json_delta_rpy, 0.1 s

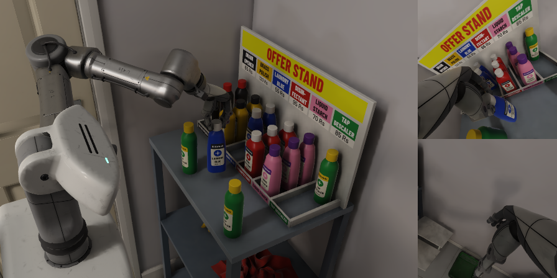R 488 -465 436, 0 0 -100, 100 0 0, 104, tips 9 -10 133, 25 112 135, 7 113 135, -11 113 131. L 516 398 208, 0 0 -100, -98 -20 0, 22, tips 15 -31 134, 26 -69 135, 6 -70 135, -11 -46 61. Base. Camera 68 -439 826, 37 73 -58, 89 -45 0

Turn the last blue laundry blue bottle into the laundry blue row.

{"left": {"position": {"x": 1.5, "y": 1.1, "z": -0.5}, "rotation": {"roll": -0.1, "pitch": 0.1, "yaw": -0.5}, "grip": 0.07}}
